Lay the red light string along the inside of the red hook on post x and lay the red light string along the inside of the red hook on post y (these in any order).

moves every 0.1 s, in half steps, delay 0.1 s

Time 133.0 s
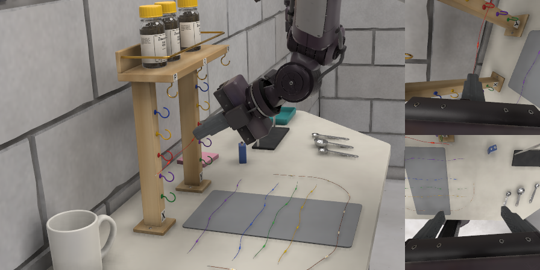C517 R548560552500600500524500597110e621476567 L493580508419549532550587495000e537496429

hold
hold
L503498495
hold
hold
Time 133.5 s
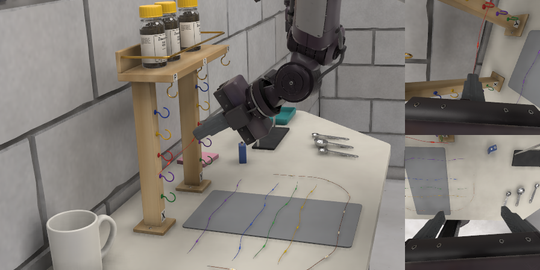C517 R548560552500600500524500597110e621476567 L493580507419549532550586495000e537495429

hold
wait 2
L490496501496496503500
L479496505494492503500
L475496509495494502500
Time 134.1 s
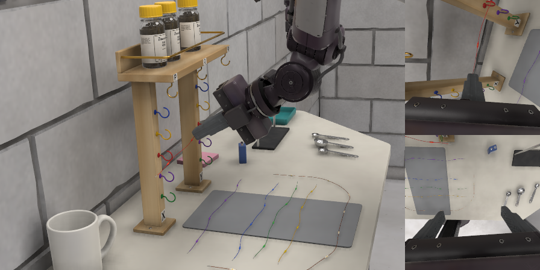C517 R548560552500600500524500597110e621476567 L492579507418549531549587494000e537496430

L475498509
L476498507
L477498506
L479502505
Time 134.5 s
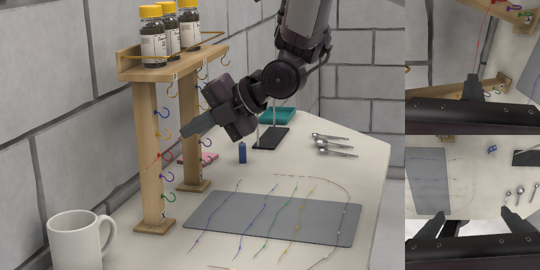C517 R548560552500600500524500597110e621476567 L486579510417549527549587493000e537498432

L485506503e501506510
L494510503
L498512499
L502514496
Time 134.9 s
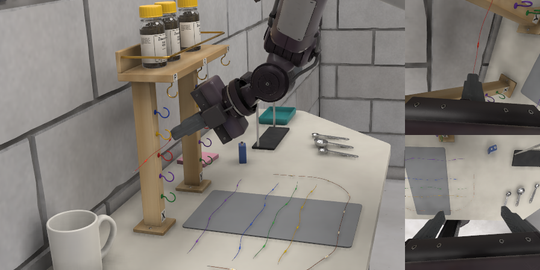C517 R548560552500600500524500597110e621476567 L482581511417549527549587493000e537499433

L505512496
L510510494
L515508492
L517506493
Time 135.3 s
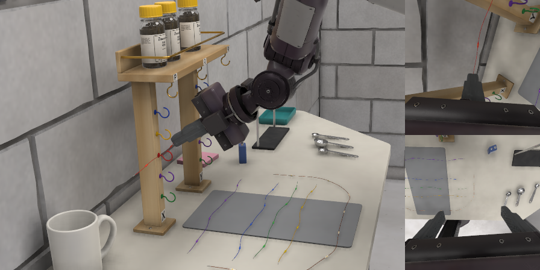C517 R548560552500600500524500597110e621476567 L482584511417549527549587493000e537501434

L515506492
L510506494
L505506496
hold
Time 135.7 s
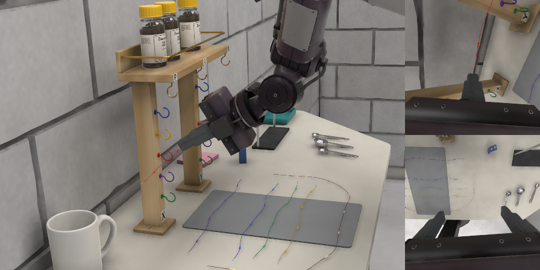C517 R548560552500600500524500597110e621476567 L485585510417549527549587493000e537501434

hold
L501498498
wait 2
L505500496500500500518
L506500494500500500520
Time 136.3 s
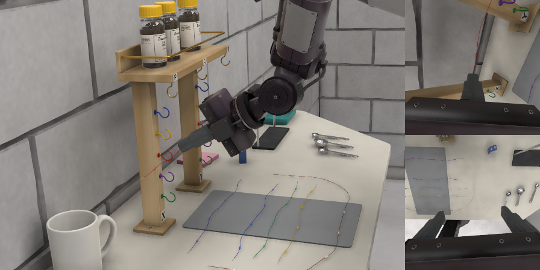C517 R548560552500600500524500597110e621476567 L485586510417549527549587493000e536502434

L510496494498500495500
L515490492497500489523
L525486488494500485500
L533484486493500483517e503480486
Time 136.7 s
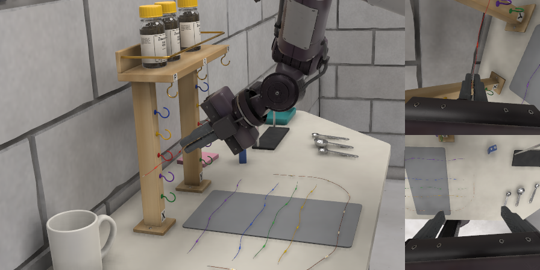C517 R548560552500600500524500597110e621476567 L487586509419553527553585492011e536501432

L541482483492500477500e503476481
L550480479490500472500e502478476
L559480475489500469500e503478474
L564482473488500468500
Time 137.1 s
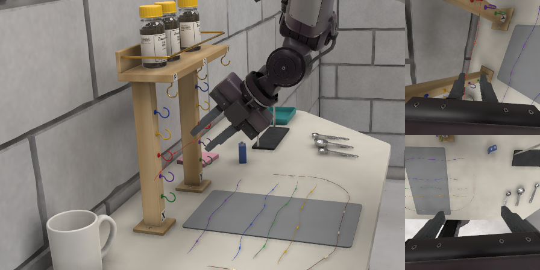C517 R548560552500600500524500597110e621476567 L496582506430567523566574487028e537495428

L559486475489500474500
L545490479493500480503
L525494487
hold
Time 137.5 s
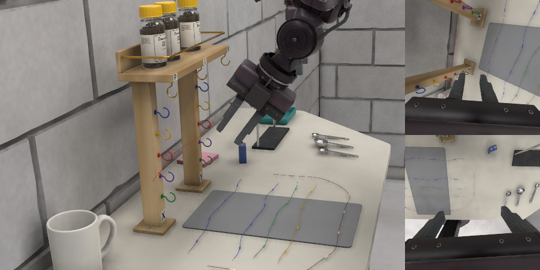C517 R548560552500600500524500597110e621476567 L508579501444581518579558482028e537492423

L504500497498500499500
L501500498498500499503
hold
hold
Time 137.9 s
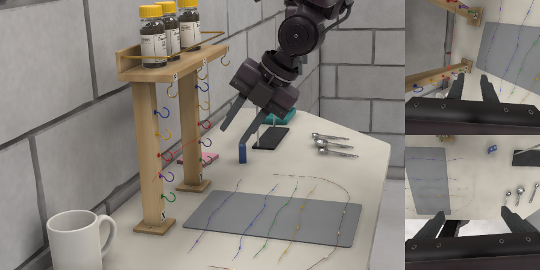C517 R548560552500600500524500597110e621476567 L509579501446582517580557482031e537492423

hold
hold
hold
hold
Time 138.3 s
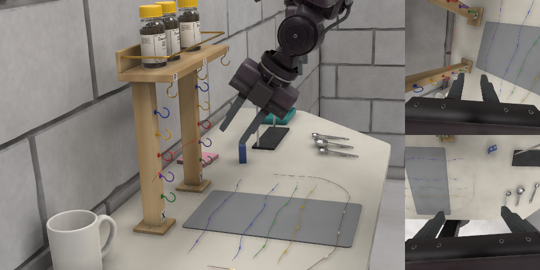C517 R548560552500600500524500597110e621476567 L509579501446582517580557482031e537492423

hold
hold
hold
hold
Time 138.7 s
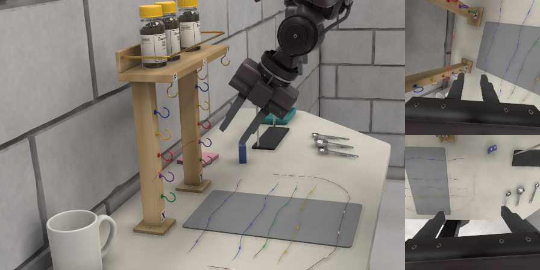C517 R548560552500600500524500597110e621476567 L509579501446582517580557482031e537492423

done
